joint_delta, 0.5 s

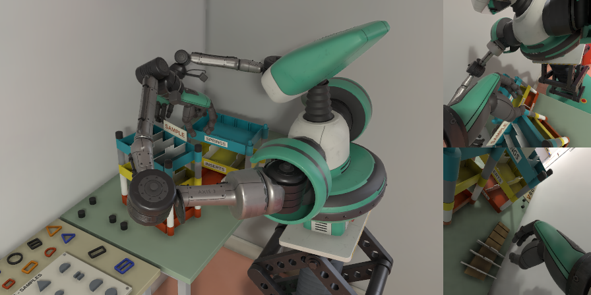R joints 99 35 -88 55 117 -73 -76, 650 -189 171, 17 -8 -98, 3 100 -8, 22, tips 15 28 124, 23 65 125, 6 65 126, -10 40 66, -22 39 59. L joints 101 49 -63 108 139 -93 -56, 342 91 349, -3 -9 -100, 61 79 -9, 24, tips 15 -28 124, 24 -66 125, 6 -66 125, -10 -40 66, -21 -40 59. Torso joints 223. Base. Camera -197 1023 978, 38 -75 -53, -88 -47 3

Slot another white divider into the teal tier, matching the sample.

R399512498497533602408499t500500500i500500500r500500500l500500499 L502500502500502499502500t500500500i500500500m500500500r500500500l500500500 T499 B500500500
